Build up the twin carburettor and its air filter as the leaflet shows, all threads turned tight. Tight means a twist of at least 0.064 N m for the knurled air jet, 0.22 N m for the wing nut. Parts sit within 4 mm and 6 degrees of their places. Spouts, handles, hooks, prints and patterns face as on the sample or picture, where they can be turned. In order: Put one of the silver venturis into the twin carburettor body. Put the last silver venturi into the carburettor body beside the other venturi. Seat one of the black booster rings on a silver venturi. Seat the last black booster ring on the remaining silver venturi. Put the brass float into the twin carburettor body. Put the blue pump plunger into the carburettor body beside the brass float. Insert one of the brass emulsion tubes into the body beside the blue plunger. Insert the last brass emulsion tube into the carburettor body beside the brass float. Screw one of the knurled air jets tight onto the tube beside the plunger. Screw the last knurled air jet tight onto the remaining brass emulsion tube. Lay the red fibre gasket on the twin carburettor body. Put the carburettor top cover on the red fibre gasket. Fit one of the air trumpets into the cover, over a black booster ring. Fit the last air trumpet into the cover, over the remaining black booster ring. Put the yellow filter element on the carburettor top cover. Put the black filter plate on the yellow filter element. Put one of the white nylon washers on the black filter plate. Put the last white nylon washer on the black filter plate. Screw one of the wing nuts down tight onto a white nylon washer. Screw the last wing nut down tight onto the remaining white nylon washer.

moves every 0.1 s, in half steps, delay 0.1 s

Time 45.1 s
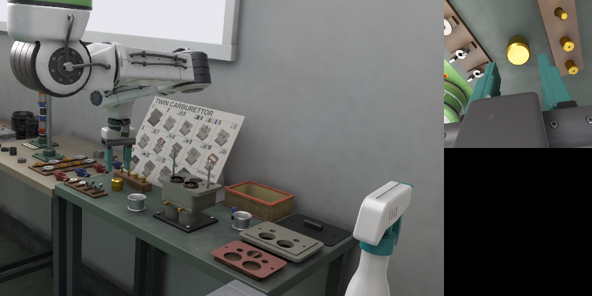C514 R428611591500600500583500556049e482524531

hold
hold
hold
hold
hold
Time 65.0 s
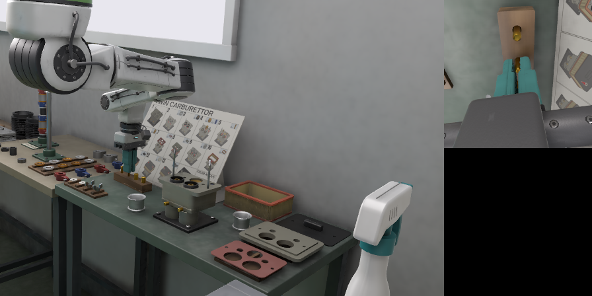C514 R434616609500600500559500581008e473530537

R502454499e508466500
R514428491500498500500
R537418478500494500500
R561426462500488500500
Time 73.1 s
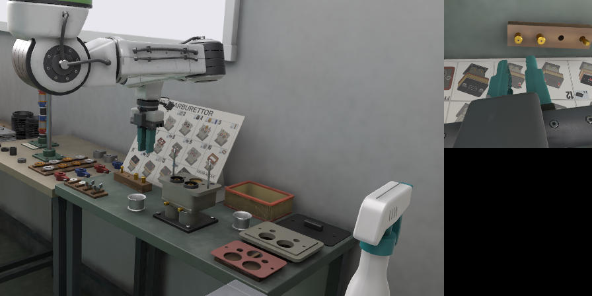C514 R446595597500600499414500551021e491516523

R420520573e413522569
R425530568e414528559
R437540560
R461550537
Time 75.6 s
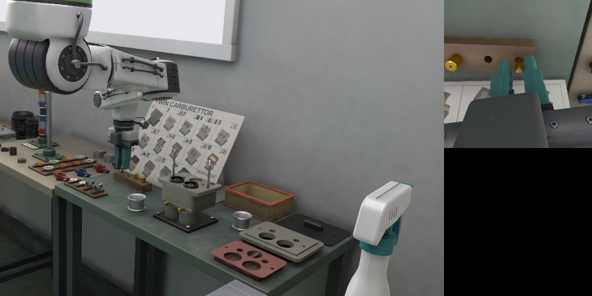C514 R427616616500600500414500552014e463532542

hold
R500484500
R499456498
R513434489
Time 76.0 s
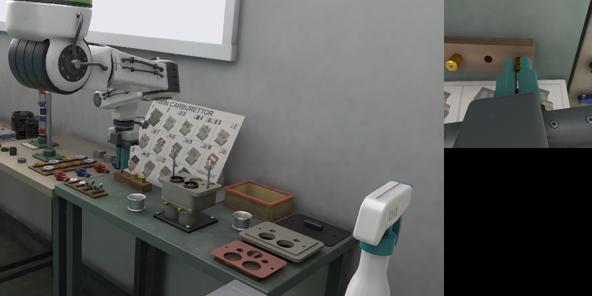C514 R427615616500600500414500551008e464531542

R538428473e554450477
R559438454e572452463
R572450442e582460449
R580462435e586468439
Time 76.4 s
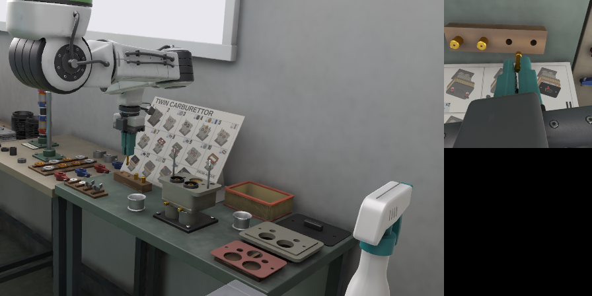C514 R433601610500600500414500552008e474522537

R584466434e581474432
R581466432
R579468431e570470423
R578470427e562468424
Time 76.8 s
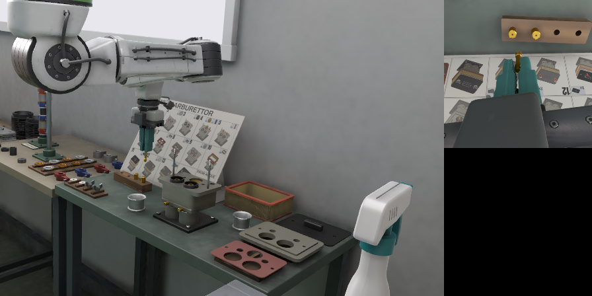C514 R450593597500600500414500552008e492516523

R577466425e558468419
R575468424e553468414
R572466423
R567468418
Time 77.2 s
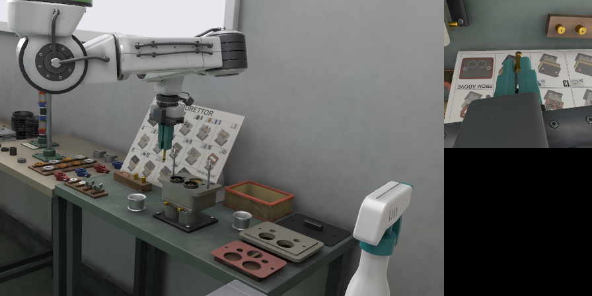C514 R467587581500600500414500551008e504509506

R562466416e537470404
R552478412e531474404
R539498410e524486411
R523520426
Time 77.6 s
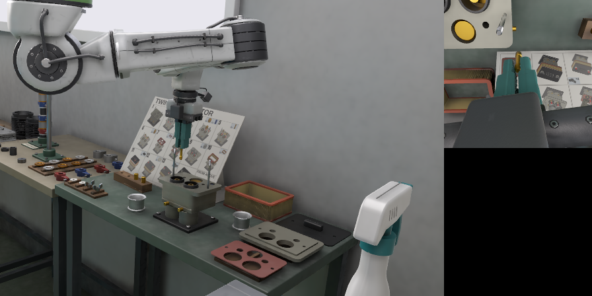C514 R480581563500600500414500551008e512504486

R510538453
R502538479
R500522492
R499506498
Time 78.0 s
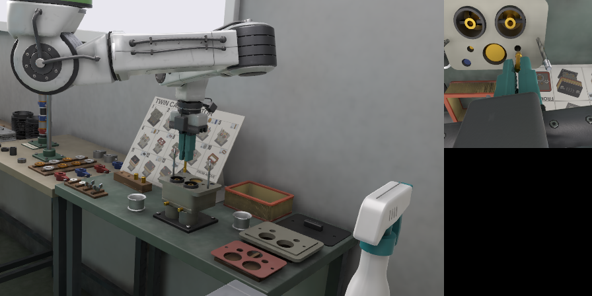C514 R483587552500600500414500551008e515506475

hold
R500500500
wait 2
R500502500
R500506500
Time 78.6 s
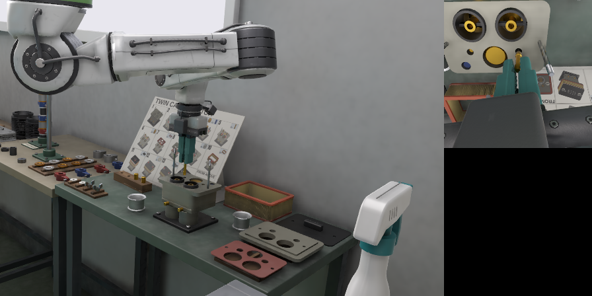C514 R483588552500600500414500552008e515507475

R500510500
R498510501
R498510501
R500510500
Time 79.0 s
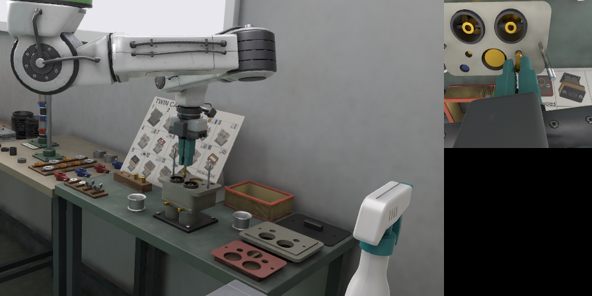C514 R483590552500600500414500552008e515508476

R500510500
R500510500
R500512500
R500512500
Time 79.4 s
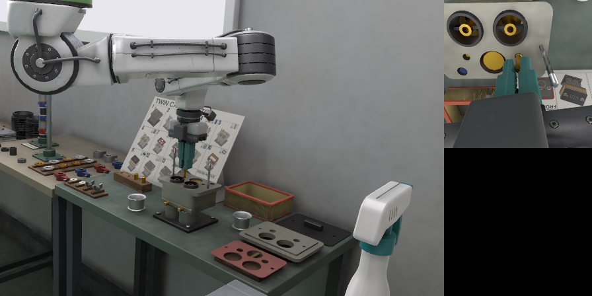C514 R483592552500600500414500552008e515510476

R498510501
R498510501
R499510498
R499510498
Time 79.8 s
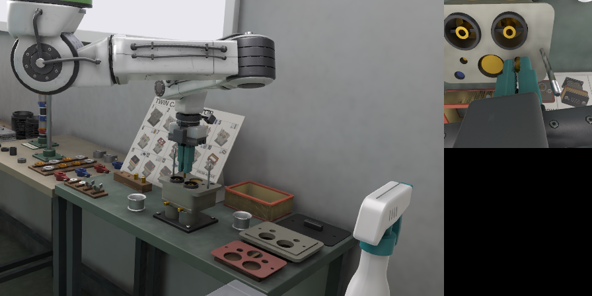C514 R483595552500600500414500551008e516512476

R500510500e499500504
R500512500
R500510500
R500510500
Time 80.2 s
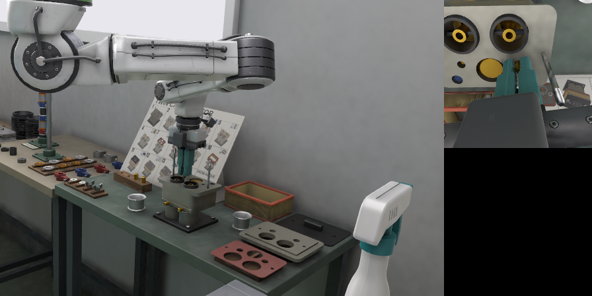C514 R483597552500600500414500551008e516512477

R500508500
hold
hold
hold
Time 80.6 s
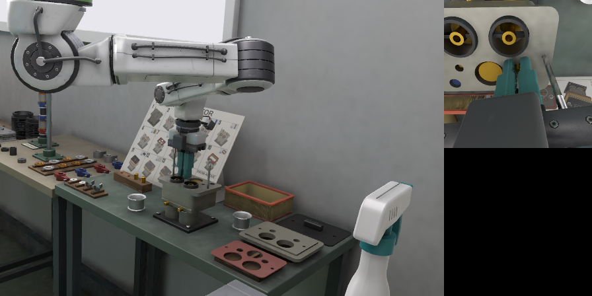C514 R483599552500600500414500551008e516514477

R500498500500500500510
R500498500500500500507
hold
hold
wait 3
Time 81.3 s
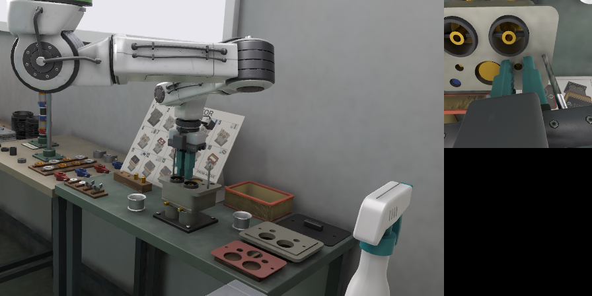C514 R483598552500600500414500552015e516514477

hold
hold
hold
hold
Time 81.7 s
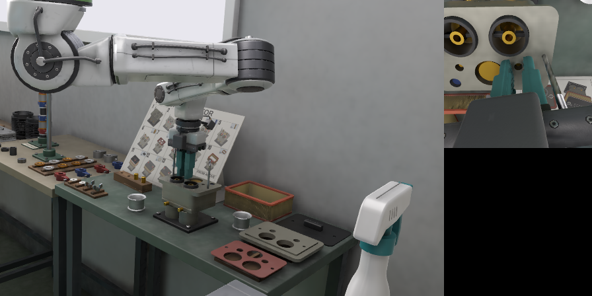C514 R483598552500600500414500552015e516514477

hold
hold
R500474500500500500506
R500446500
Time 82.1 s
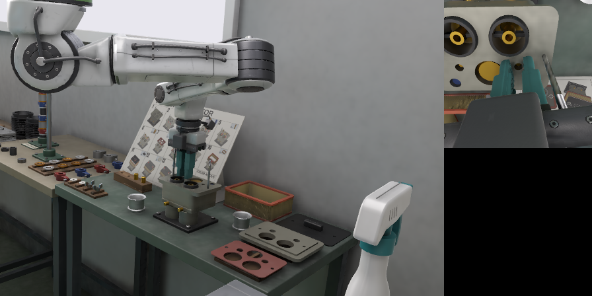C514 R483598552500600500414500552015e516514477

R501420504
R502414512e492446502
R498436540e488460529
R490470568500502500500e484490562
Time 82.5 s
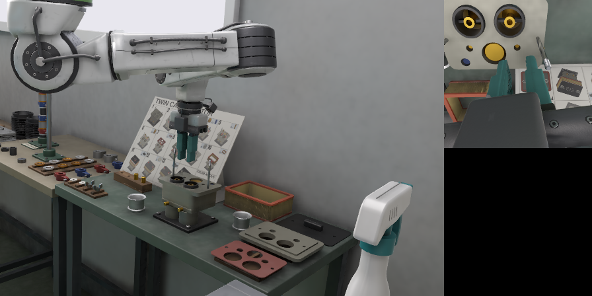C514 R483584553500600500414500552021e515505476

R474506584500504500500e480512582
R458532580500504500500e474524590
R446544576500504500500
R438544570500506500500
